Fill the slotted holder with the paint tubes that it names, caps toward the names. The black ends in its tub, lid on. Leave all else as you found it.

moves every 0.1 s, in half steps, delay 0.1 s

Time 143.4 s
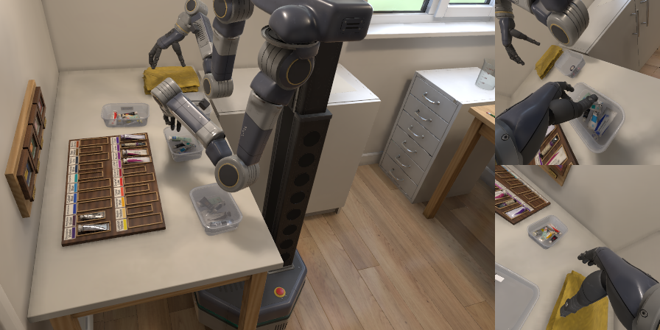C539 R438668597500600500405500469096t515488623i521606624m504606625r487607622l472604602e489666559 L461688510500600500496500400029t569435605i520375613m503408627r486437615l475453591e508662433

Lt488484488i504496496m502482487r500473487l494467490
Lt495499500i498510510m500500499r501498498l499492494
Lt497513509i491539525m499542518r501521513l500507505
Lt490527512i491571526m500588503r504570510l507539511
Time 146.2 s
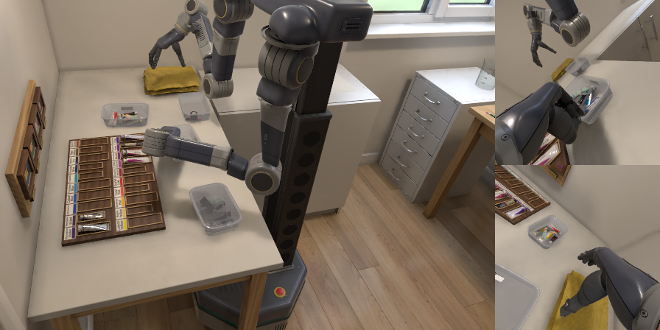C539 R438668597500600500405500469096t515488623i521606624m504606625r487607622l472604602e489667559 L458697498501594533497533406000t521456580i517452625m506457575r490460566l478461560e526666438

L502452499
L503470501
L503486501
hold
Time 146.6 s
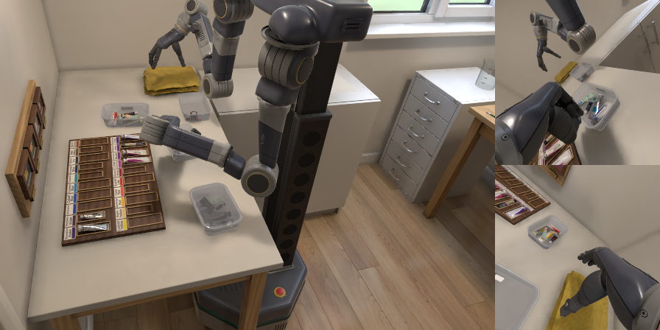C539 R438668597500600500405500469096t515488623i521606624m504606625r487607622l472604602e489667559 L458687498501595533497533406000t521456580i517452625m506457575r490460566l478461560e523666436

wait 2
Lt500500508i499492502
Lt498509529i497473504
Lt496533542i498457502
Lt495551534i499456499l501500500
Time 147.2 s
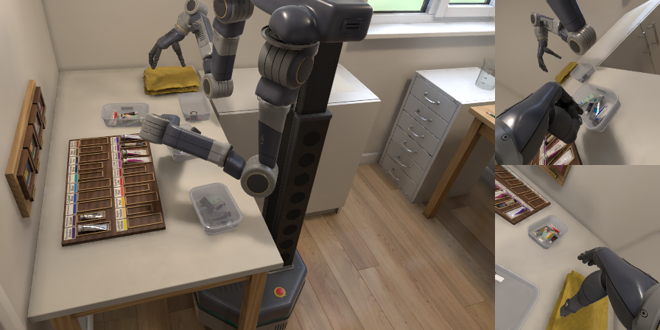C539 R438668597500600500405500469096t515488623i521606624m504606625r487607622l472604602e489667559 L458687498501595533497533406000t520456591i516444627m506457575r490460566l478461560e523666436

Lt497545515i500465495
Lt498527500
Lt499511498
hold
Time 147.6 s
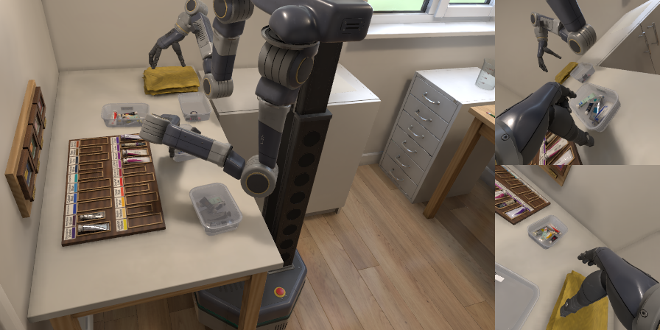C539 R438668597500600500405500469096t515488623i521606624m504606625r487607622l472604602e489667559 L458687498501594533497533406065t516508624i515398625m506457575r490460566l478461560e523666436

hold
L502488503496506498500t500497501i500504501
L503478512492512496500t500488501i500512501
L504484531484528494500t500484501i500512500
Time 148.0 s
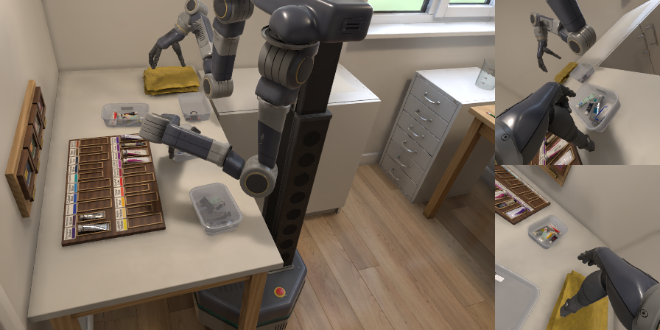C539 R439668597500600500405500469096t515488623i521606624m504606625r487607622l472604602e489667559 L458686498502595532495532405069t515512623i515398625m506457575r490460566l479461560e522665434

L508492550474544494500i500508499
L510496565467556494500t500489500i500508499
L514500570462560494500t500487500i500512500
L515508569464556500500t500487500i500513500
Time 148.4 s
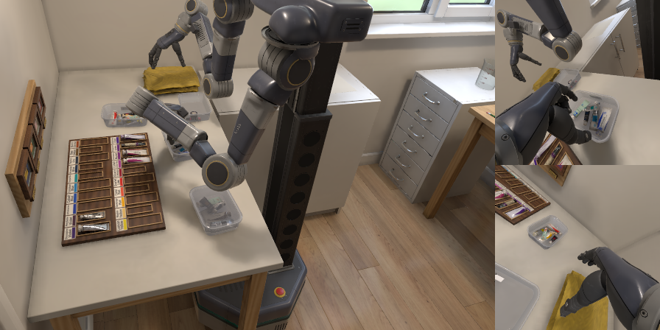C539 R438668597500600500405500469096t515488623i521606624m504606625r487607622l472604602e489667559 L460684509515599506462512408043t515493624i515414625m506457575r490460566l479461560e487651433

L515514562469550504500t500489500i500512500
L512516540479534505500t500491500i500512500
L508512519489518502500t500492500i500510500
L505506504t500492500i500505500
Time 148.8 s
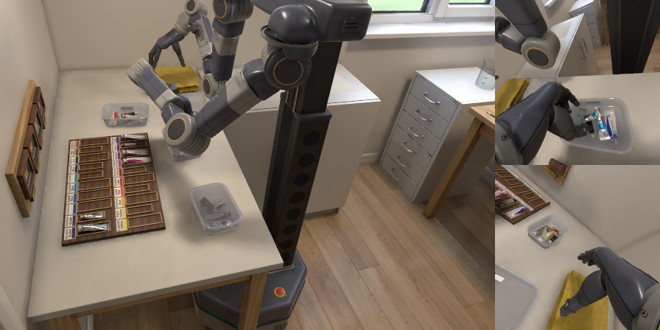C539 R438668598500600500405500469096t515488623i521606624m504606625r487607622l472604602e489667559 L462687519511598481435493424021t515479625i515430625m506457575r490460566l479461560e474642447

L504502499501502502500t500497500i500503500
Li500501500
Lt500497499i500506499m500500499r500500499l500500499
Lt500498500i499501500m500499500r500499500l501500500
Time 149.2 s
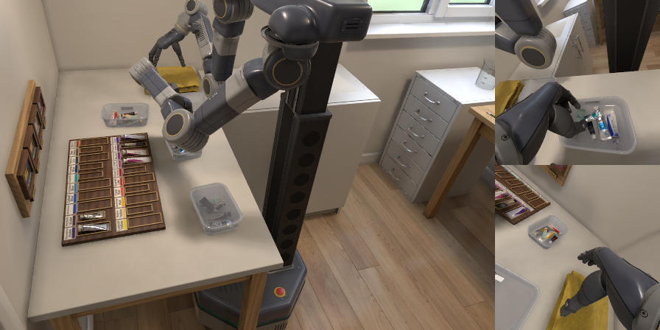C539 R438668597500600500405500469096t515488623i521606624m504606625r487607622l472604602e489667559 L462687520510598481434492426014t515474625i515434625m506457574r490460566l479461560e474642447

L502498499t500496499i500504499m500500499
Lt500499500i500498500m500500501r500500501
hold
hold
hold
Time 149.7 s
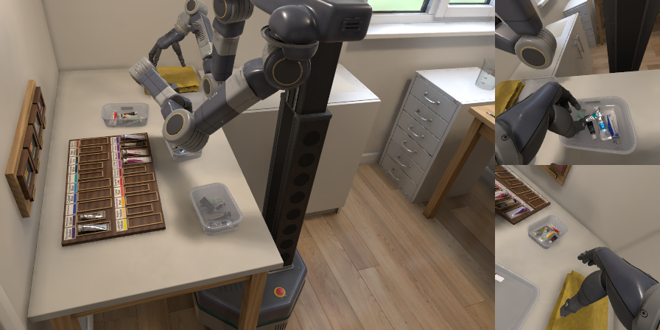C539 R438668597500600500405500469096t515488623i521606624m504606625r487607622l472604602e489667559 L462687520511598481434492426011t515472624i515435625m506457575r490460566l479461560e474642447

L506502491500496500500
L510508486500494500500
L509518489500494500500
L506528494
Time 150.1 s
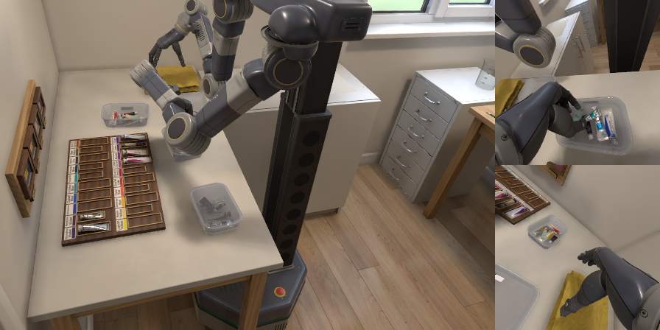C539 R438668597500600500405500469096t515488623i521606624m504606625r487607622l472604602e489667559 L463689518511598481436493423011t515472624i515435625m506457575r490460567l479461560e477644445

L502538496
L502542499
L503540501
L503532501e501500504
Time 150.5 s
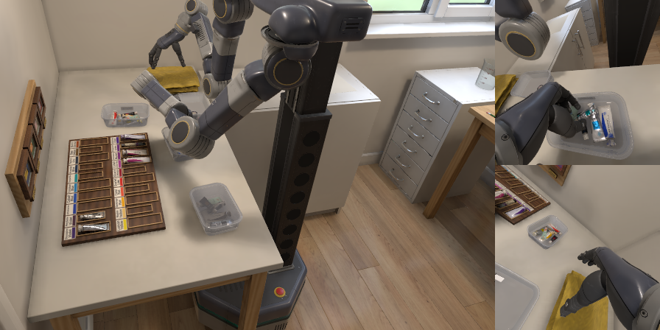C539 R438668597500600500405500469096t515488623i521606624m504606625r487607622l472604602e489667559 L463697518512597481436492423011t515472624i515435625m506457575r490460567l479461560e478646445

L503520498
L502510499
hold
hold
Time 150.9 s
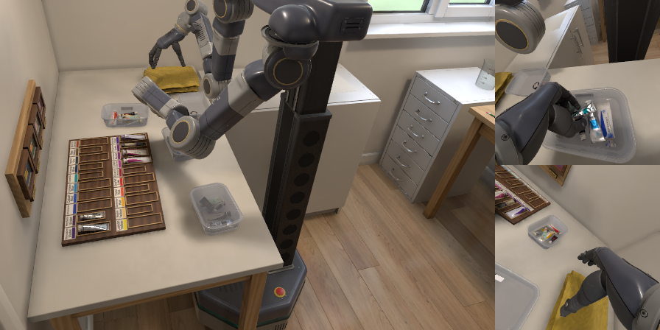C539 R438668597500600500405500469096t515488623i521606624m504606625r487607622l472604602e489666559 L463701518511598481436492423011t515472624i515435625m506457575r490460567l479461560e479646446

Lt500497500i500503500
L503498498t500496500
Lt500496500i500504500
Lt500496500i500504500
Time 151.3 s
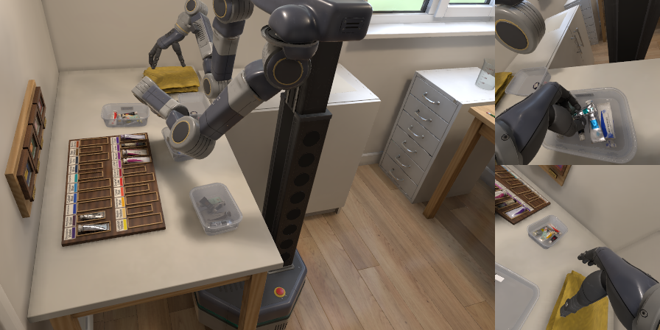C539 R438668597500600500405500469096t515488623i521606624m504606625r487607622l472604602e489666559 L463701518511598481436492423006t515468624i516437625m506457575r490460567l479461560e479646445

Lt500497500i500504500
Lt499496500i500504500
Lt500497499i500503499m500500499r500500499
Lt500491498i501508498m500500497r500500497l500500498
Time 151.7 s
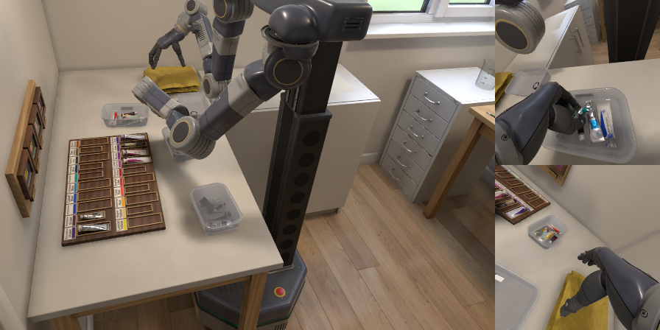C539 R438668597500600500405500469096t515488623i521606624m504606625r487607622l472604602e489666559 L463701518511598481436492423001t515465624i516442625m506457575r490460566l479461560e479646445

Lt501491497i502509497l500500497
Lt501494498i501506498m500500497r500500497
Lt500498499i500502499m500500497r500500497l501500497
Lt500499500i500501500m500500497r500500497
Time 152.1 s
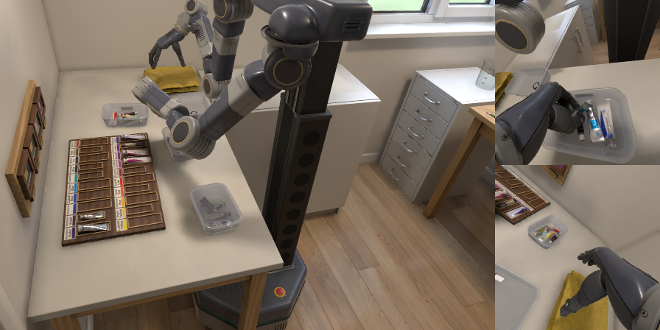C539 R438668597500600500405500469096t515488623i521606624m504606625r487607622l472604602e489666559 L463701518511598481436492423000t515463623i516444624m506456571r490460563l479461557e479646445

Lm500500497r500499498l500499498
Li500501500
Lt500499500m500500501r500500501l500500501
Lt500501500i500499500
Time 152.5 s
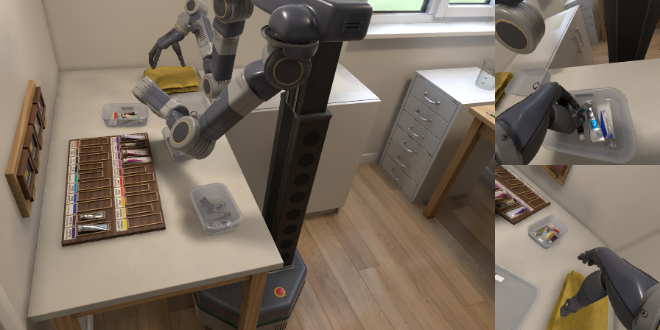C539 R438668597500600500405500469096t515488623i521606624m504606625r487607622l472604602e489666559 L463701518511598481436492423000t515463624i516444625m506456569r490459561l479460555e479646445

Lt500502500i500498500
Lt500503500i499496500
Lt500504500i499495500
Lt500505500i499495500m500500502r500500502l500500501
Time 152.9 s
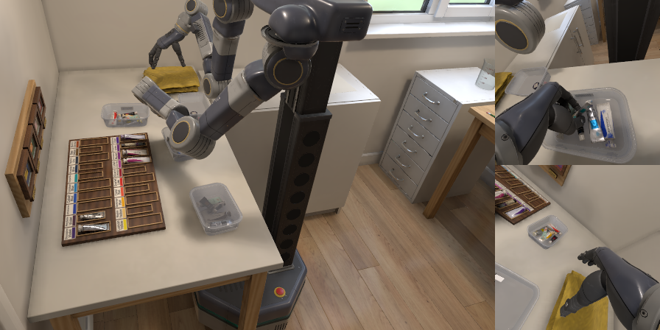C539 R438668597500600500405500469096t515488623i521606624m504606625r487607622l472604602e489666559 L463701518511598481436492423003t515466624i516440625m506456570r490460562l479461556e479646445

Lt500505500i499495500l500500502
Lm500500502r500500502
Lm500500502r500500502l500500502
Li500498501
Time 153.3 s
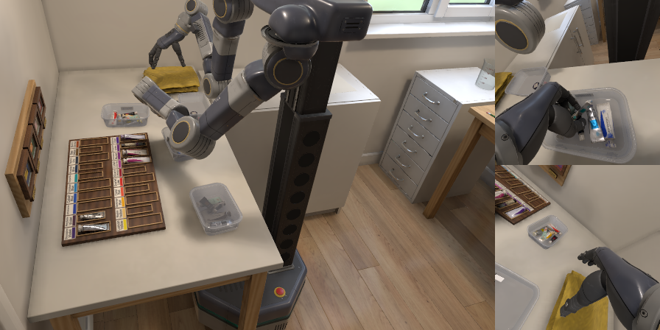C539 R438668597500600500405500469096t515488623i521606624m504606625r487607622l472604602e489666559 L463701518511598481436492423010t515471624i515436625m507456573r490460565l479461558e479646445

Lm500500502r500500502
Lt500501500l500500501
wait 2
L493488504
L488474511
L490452509
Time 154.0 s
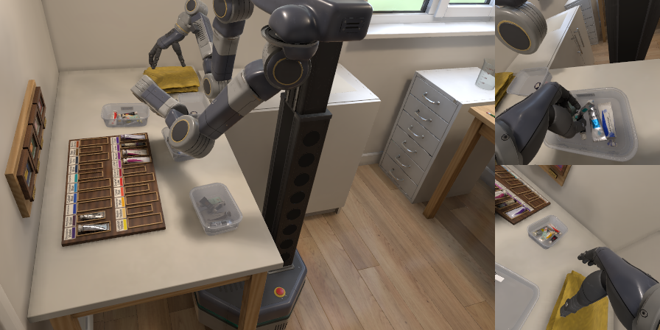C539 R438668597500600500405500469096t515488623i521606624m504606625r487607622l472604602e489666559 L462699518511598481436492423012t515472624i515434626m507456574r490460566l478461560e478646446

L495438503
L500446500
L503468498
L502484499
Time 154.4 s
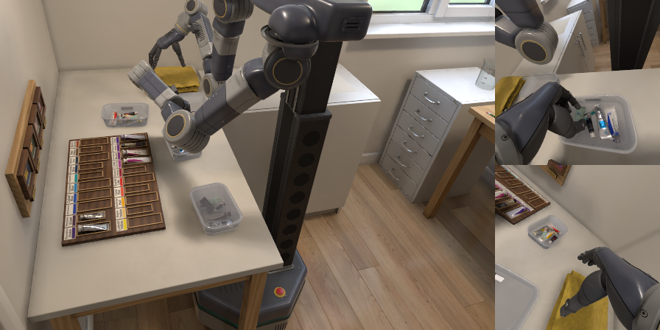C539 R438668597500600500405500469096t515488623i521606624m504606625r487607622l472604602e489666559 L461688519511598481436492423012t515472624i515434626m507456574r490460566l478461560e475642446

L502494499
hold
hold
hold
L503488498500506500500t501501501i500499500
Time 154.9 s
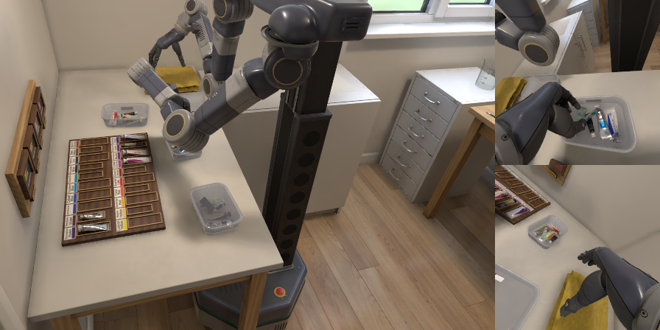C539 R438668597500600500405500469096t515488623i521606624m504606625r487607622l472604602e489666559 L461688520511598481436492423012t515472624i515434626m507456574r490460566l478461560e475642446

L506478498501512502500
L509480496506530506500
L513486494511548505500
L515492494513558505500e483482514
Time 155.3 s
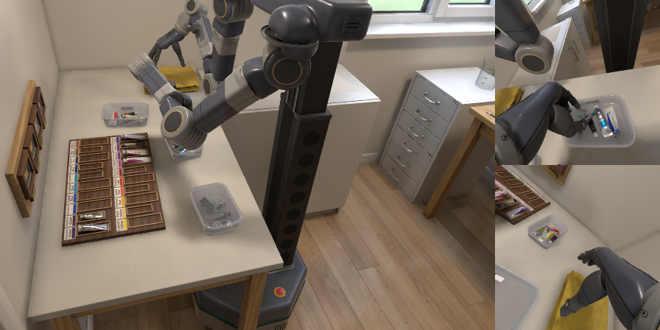C539 R438668597500600500405500469096t515488623i521606624m504606625r487607622l472604602e489666559 L462684519505598483421493439013t515473625i515433626m507456575r490460566l478461560e473640448

L519498492515566504500e483480514
L518498490515568504500
L518498490516568502500
L516498492516570499500
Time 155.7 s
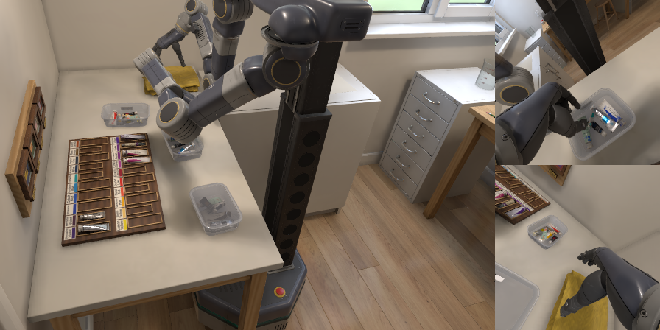C539 R438668597500600500405500469096t515488623i521606624m504606625r487607622l472604602e489666559 L464683518497600493403495478013t515473625i515433626m507456575r490460566l478461560e470637450

L515500490515570497500e478468515
L515500490515568494500e468448510
L513500491514568493500e467442512
L512500492513568491500e474448522
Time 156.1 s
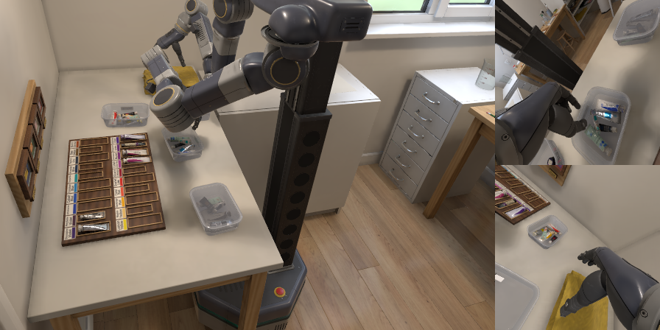C539 R438668597500600500405500469096t515488623i521606624m504606625r487607622l472604602e489666559 L468684517501600508407498536013t515473625i515433626m507456575r490460566l478461560e464627454

L513502494512568489500e482456527
L513510494511562488500e486460529
L511518495509554489500e493474529
L507516496506536494500
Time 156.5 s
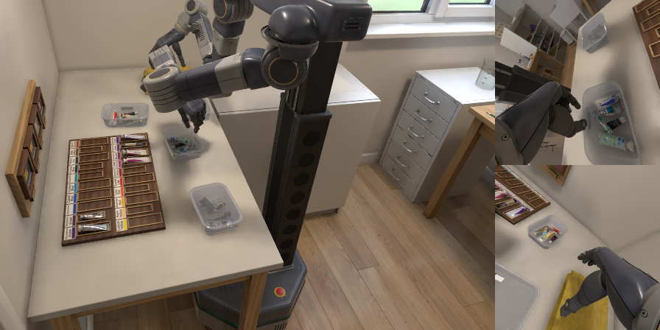C539 R438668597500600500405500469096t515488623i521606624m504606625r487607622l472604602e489666559 L470686516514598513433500574013t515473625i515433626m507456575r490460566l478461560e461619460

L505512497502518496500
L503508498501508497500
hold
hold
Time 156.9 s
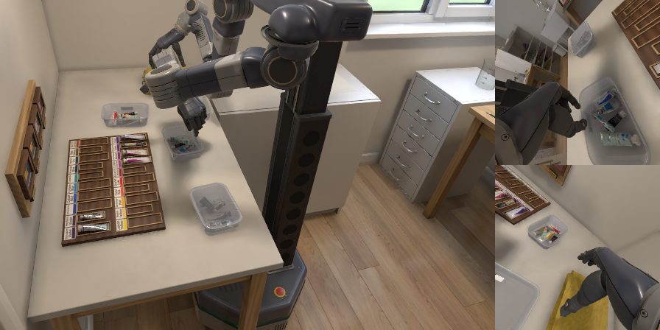C539 R438668597500600500405500469096t515488623i521606624m504606625r487607622l472604602e489666559 L471688515517598512440501580013t515473625i515433626m507456575r490460566l478461560e462619461

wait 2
L501500497501498502500
L501506497
L501518497
L502530499
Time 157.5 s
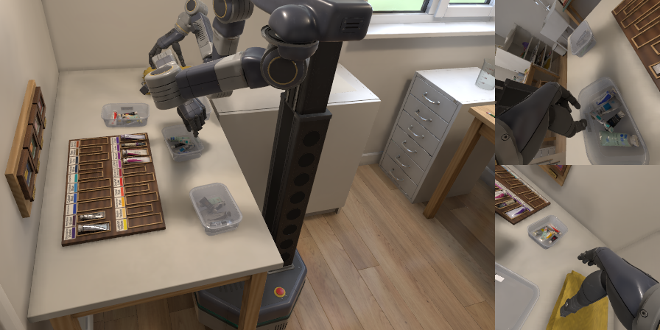C539 R438668597500600500405500469096t515488623i521606624m504606625r487607622l472604602e489666559 L470689515517598513439500579013t515473625i515433626m507456575r490460566l478461560e462620461

L502538499
L503544498
L502542499
L502534499
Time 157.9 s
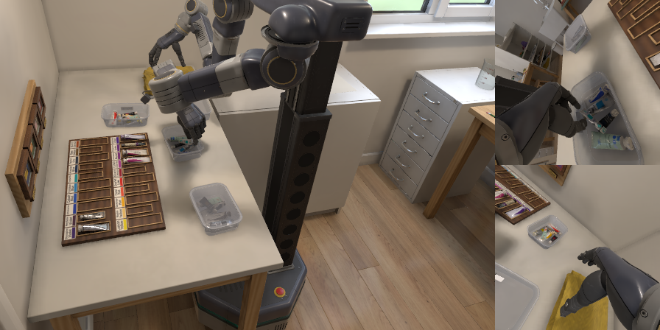C539 R438668597500600500405500469096t515488623i521606624m504606625r487607622l472604602e489666559 L470699515517598513439500579013t515473625i515433626m507456575r490460566l478461560e464625463

L502520499
L502510499e501498504
Le498496504
hold
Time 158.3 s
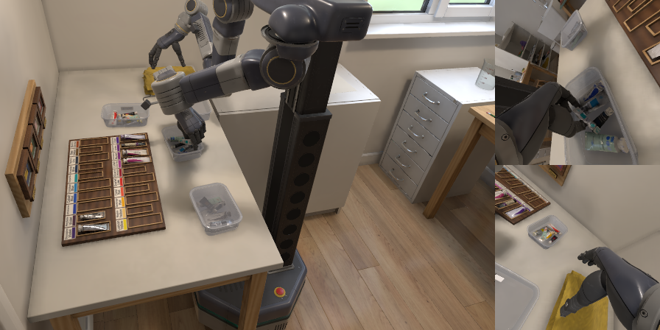C539 R438668597500600500405500469096t515488623i521606624m504606625r487607622l472604602e489666559 L470702515516598513439500579013t515473625i515433626m507456575r490460566l478461560e465625464

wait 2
Lt499494500i500506500
hold
Lt499493500i500506500
Lt500494500i501507500
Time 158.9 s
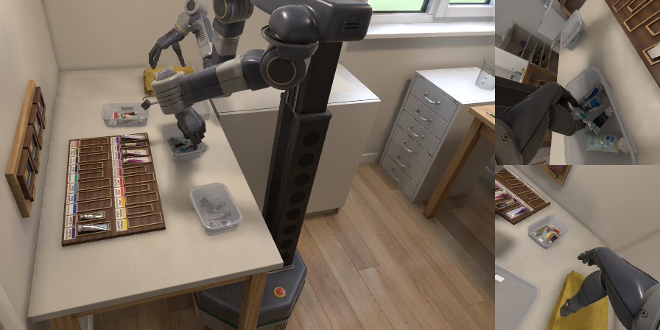C539 R438668597500600500405500469096t515488623i521606624m504606625r487607622l472604602e489667559 L470702515516598513439500579006t515468625i515438626m507456575r490460566l478461560e464625464

Lt500498499i500502499
Lt501494498i501507498m500500499r500500499l501500499
Lt502488496i502512496m500500497r500500497l501500497
Lt502487496i502512496
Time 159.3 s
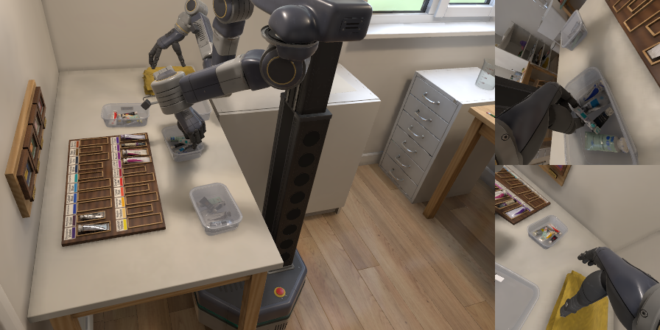C539 R438668597500600500405500469096t515488623i521606624m504606625r487607622l472604602e489667559 L470702515516598513439500579003t515466625i516440626m507456574r490460566l479461559e464625464

Lt501492498i501507498m500500497r500500497l501500497
Lm500500497r500500497l500500498
Lm500500497l500500498
Lm500500497r500500497l500500498
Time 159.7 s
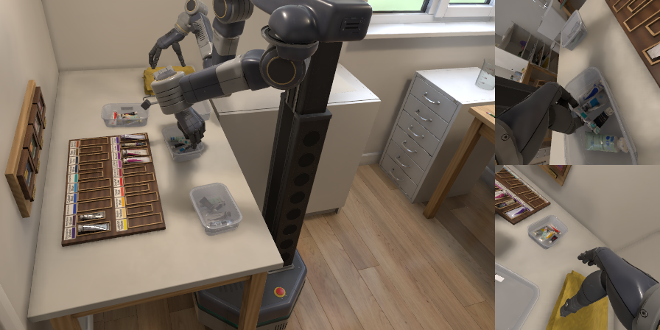C539 R438668597500600500405500469096t515488623i521606624m504606625r487607622l472604602e489667559 L470702515516598513439500579002t515465624i516441626m507456570r491460562l479461555e464625464

hold
Lm500500497r499499497l500499498
L503494498
L504484499m500500497
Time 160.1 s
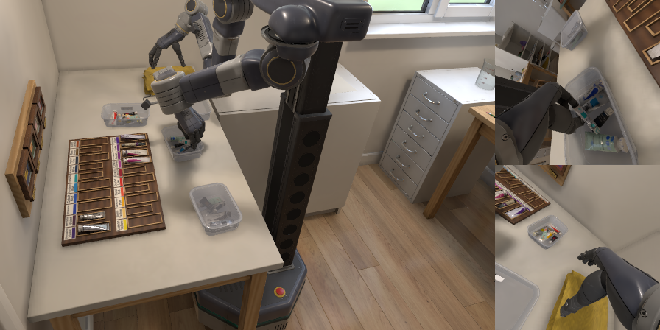C539 R438668597500600500405500469096t515488623i521606624m504606625r487607622l472604602e489667559 L470702515516598513439500579002t515465624i516441626m507456567r490460559l479460553e464625464

L503464501m500500497r500499499l500499499
L503438501
L503424498500496500500e483468482
L497426492500490500500r500499499e484468477
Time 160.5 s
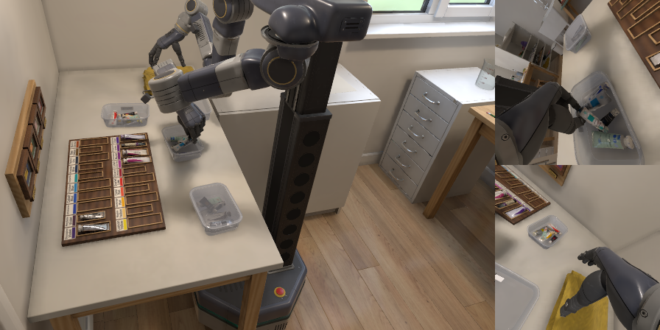C539 R438668597500600500405500469096t515488623i521606624m504606625r487607622l472604602e489667559 L470694515516598513439500579002t515465625i516441626m507456564r490459558l478459552e463623462

L483442482500478500500t500491497i501509497e488480465
L465470466502458499500t501489496i502511496m500499499r500499499l500500499e494496441
L450490452502442499500t501488496i502512496r500499499e501506422
L442498443502432499500i502511496l500499499e507510413
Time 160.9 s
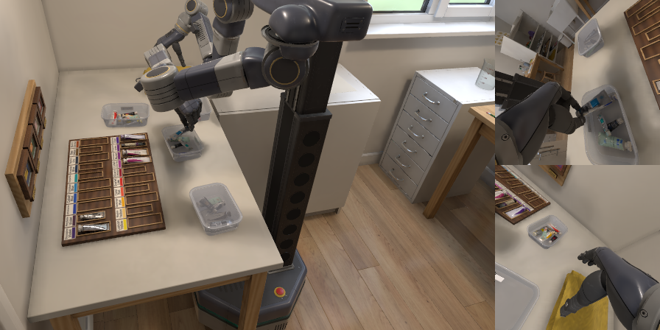C539 R439668597500600500405500469096t515488623i521606624m504606625r487607622l472604602e489666559 L466682512514598516425500567002t515465624i516441625m507455563r490458557l478459552e460618453

L439500442502428499500t500493498i501507498e514512413
L439500442502428499500t500492498e520514419
L440500444501428502500t501490497i502509497e525512423
L440500444501428502500t501489497i502512496e528512428
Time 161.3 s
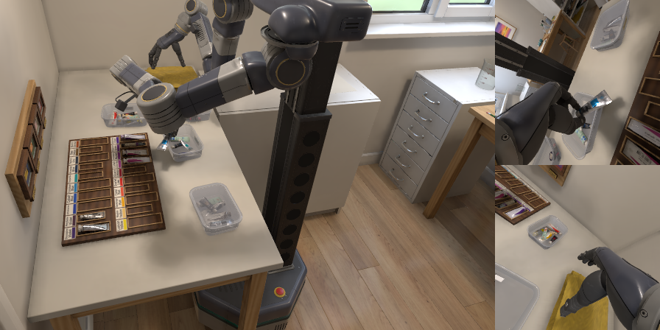C539 R438668597500600500405500469096t515488623i521606624m504606625r487607622l472604602e489666559 L452682500504597522402500519002t515465624i516441626m507455563r490457556l478458551e463621434

L438498443501428502500i502511496e532512433
L438498443501428502500t501493498i501507498e533512439
L439498445501428502500e534510443
L439500445501428502500t501491497i501508497e536510449
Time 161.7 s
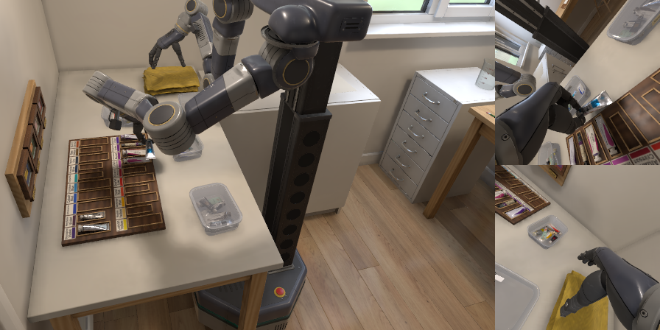C539 R438668597500600500405500469096t515488623i521606624m504606625r487607622l472604602e489667559 L436682486490597521409500458002t515465624i516441626m507455563r490457556l478458551e472624416

L439498445501428502500t500493498i500507498e536510454
L439498445501428502500e535510459
L440500447501428502500t501492498i501508497m500500501l501501501e534510465
L438500448499428503500t501491497i502510496e533508470
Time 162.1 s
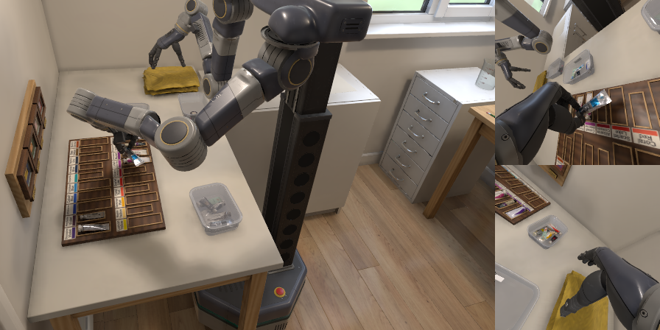C539 R439668597500600500405500469096t515488623i521606624m504606625r487607622l472604602e489667559 L421682473480597513445500417002t515465624i516441626m507455563r490457556l478458551e479626407

L438506448499428503500t501489497i502512496e529508475
L438520448499428503500t501487496i502513496m500500499e525512483
L438534448499430503500t501485495i502514495l500499499e520516491
L443540452499436503500t502484494i503516494e512514499
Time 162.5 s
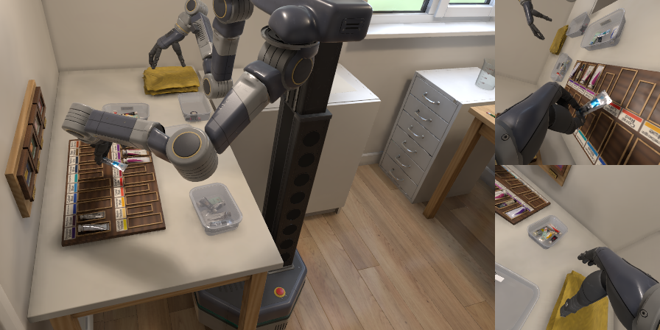C539 R439668597500600500405500469096t515488623i521606624m504606625r487607622l472604602e489667559 L406685461475597500497499400002t515465624i516441625m507455563r490457556l478459551e485629403

L454536461499446503500
L473524477499466503500t502483494i503517493
L489512491498484501500
L498504497t502486495i502515494
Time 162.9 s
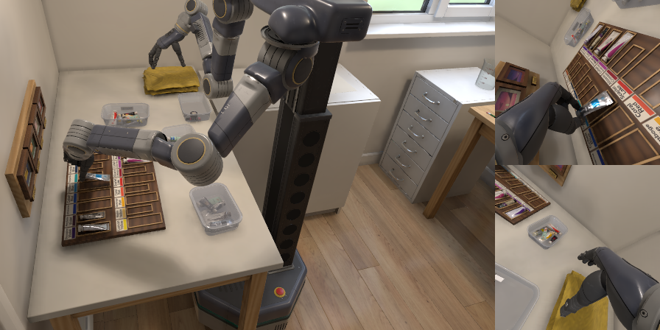C539 R438668597500600500405500469096t515488623i521606624m504606625r487607622l472604602e489666559 L398692454475597492530500405001t515464624i517442625m507455562r490457556l478458551e486630404

Lt501491497i501510497
Lt501493498i501507498
Lm500500501l500500501
hold
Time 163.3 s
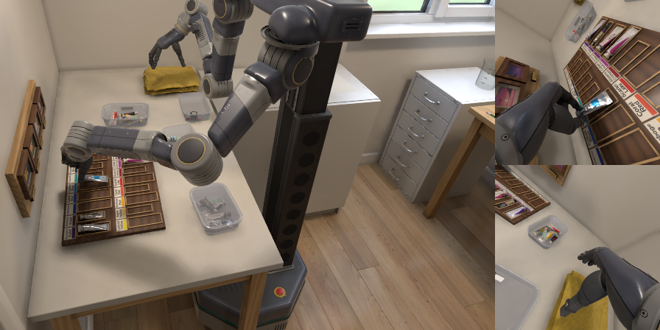C539 R438668597500600500405500469096t515488623i521606624m504606625r487607622l472604602e489666559 L397692453476597491531499405002t515465624i516441626m507455562r490457556l478458551e486630404

hold
L499502506497500499500
L497508509496500498500
L500518507496500498500
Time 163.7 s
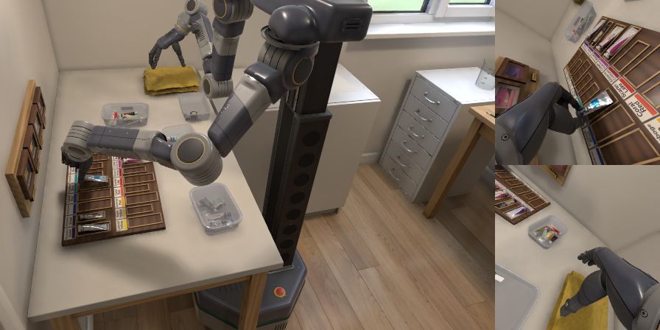C539 R439668597500600500405500469096t515488623i521606624m504606625r487607622l472604602e489666559 L397693454476597490531498405002t515465624i516441626m507455563r490457556l478458551e484630405

L501526502
L503522501
L503512498
L502504499
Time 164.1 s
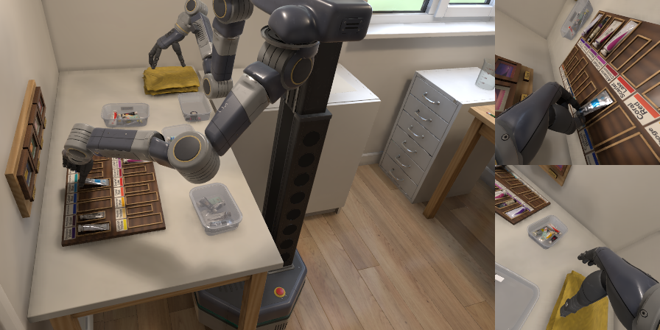C539 R438668597500600500405500469096t515488623i521606624m504606625r487607622l472604602e489666559 L397698455477597488531496405002t515465624i516441626m507455563r490457556l478458551e484632407

Lt501494499i500506498
Lt500498500i500502500
Lt500501500i500499500
Lt500502500i500498500
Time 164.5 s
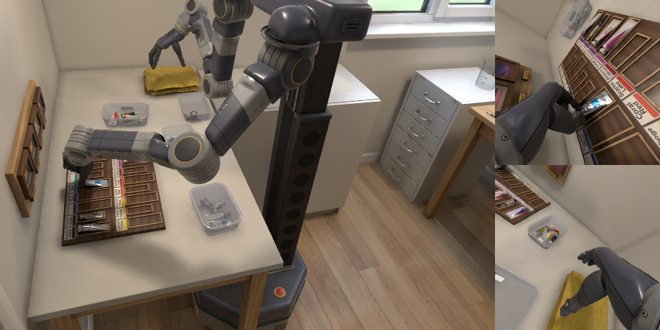C539 R438668597500600500405500469096t515488623i521606624m504606625r487607622l472604602e489666559 L397698455477597488531496405003t515466625i516440626m507455563r490457556l478458551e484632407

Lt500503499i500497499
Lt500504500i500496500
Lt500505500i499494500m500501505r500501502l501502503
Li499496500m499500504r500502506l500501503
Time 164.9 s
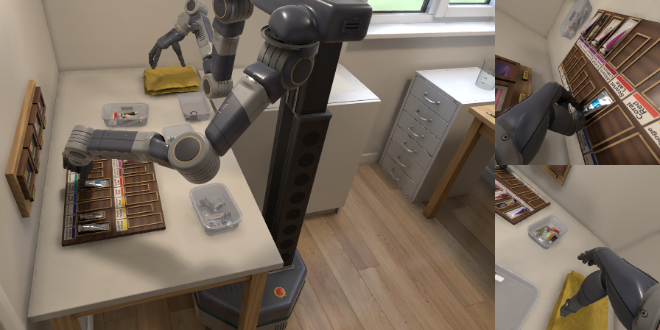C539 R438668597500600500405500469096t515488623i521606624m504606625r487607622l472604602e489666559 L397698455477597488531496405008t515469624i516437625m507455563r490457556l478458551e484632407

Lm499500505r500501504l501502505
Lm499499504r500501503l500500503
Lm500502505r500500502l500500503
Lm500502504l500500502
